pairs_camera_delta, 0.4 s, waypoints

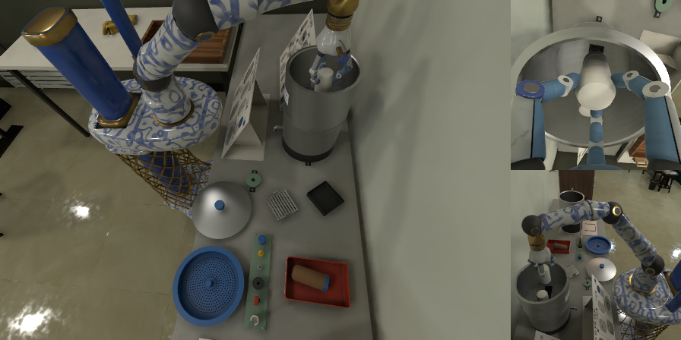R 213 -288 692, 6 48 87, -90 -35 26, 42, tips 0 -30 146, 25 15 146, -24 14 146. Camera 1593, -7 -48 -87

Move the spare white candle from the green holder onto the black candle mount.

position x=+3 y=+22 z=+40 rotation rx=+0.2 ry=+0.3 rz=-0.2 grip=-15 thumb thumb_x=+0 thumb_y=+31 thumb_z=-16 index index_x=-39 index_y=-23 index_z=-28 middle middle_x=+38 middle_y=-22 middle_z=-27
